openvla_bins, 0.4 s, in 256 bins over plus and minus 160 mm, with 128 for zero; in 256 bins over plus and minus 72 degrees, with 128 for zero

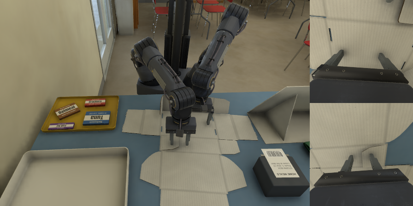R 100 158 822, 3 78 63, -100 -1 7, 50. L 185 83 929, -1 79 61, -100 -6 5, 109. Base. Camera 665, 1 -77 -63

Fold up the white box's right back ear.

85 75 98 128 125 132 228 128 129 128 128 128 128 254 128 128 128
